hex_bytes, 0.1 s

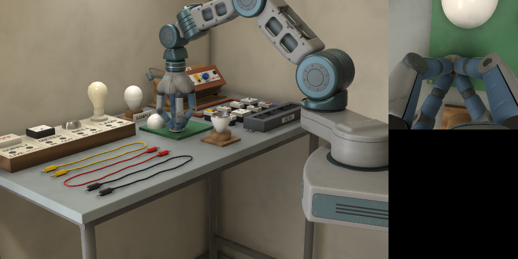R -57 479 1640, 0 100 -1, 98 0 22, 11, tips 0 -15 158, 15 0 158, 0 15 158, -14 0 158. Camera 1368, 0 29 96, 100 1 0

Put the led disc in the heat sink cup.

8017FD7A5800800800FFF800800800800800800800800800800800800
